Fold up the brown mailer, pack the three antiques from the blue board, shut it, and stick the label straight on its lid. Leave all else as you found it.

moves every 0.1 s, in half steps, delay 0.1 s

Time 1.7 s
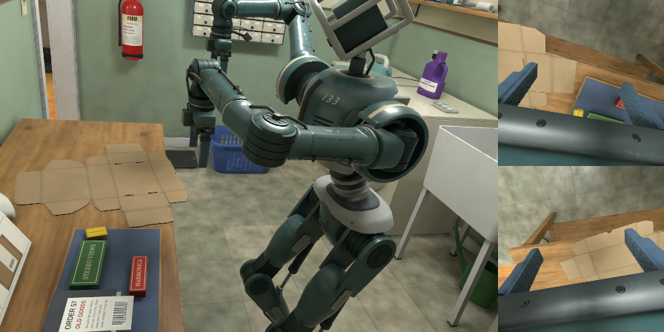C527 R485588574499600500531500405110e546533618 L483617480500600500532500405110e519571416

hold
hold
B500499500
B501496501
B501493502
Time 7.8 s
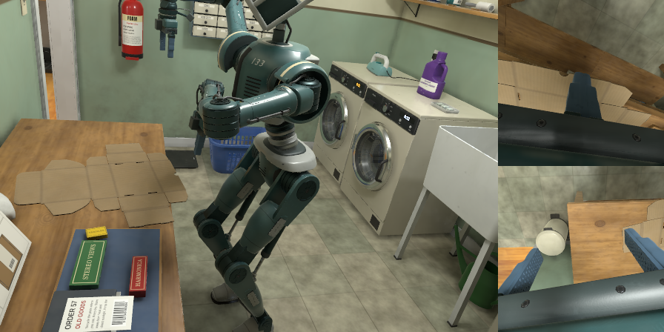C527 R430589640498600498541499409110e486536692 L477646543487599494542500409000e495586472

R484514509496508500500e484534517
R480518509494508501500e481542519
R476522511494508501500e480548522
R475526509494510501500e476556522
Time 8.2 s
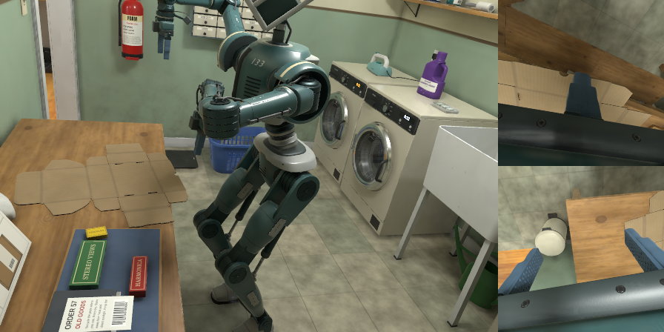C527 R425593642498600494535495407110e482544696 L477646543487599494542500409000e495585472

R472532506494512501500e470566521
R469538501492512502500e466572516
R466542496491512500500e461576512
R464546488493512499500e455580506
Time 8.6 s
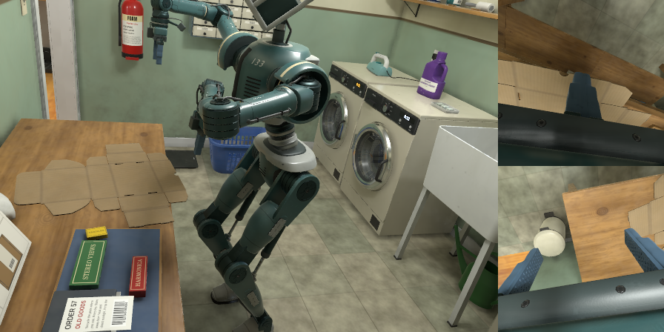C527 R419600642497599488527489404110e474560700 L477645543487599494542500409000e495585472

R463550481493512499500e451588497
R463552470493512499500e449588489
R463550461495510498500e446590479
R462550450495510498500e443586469
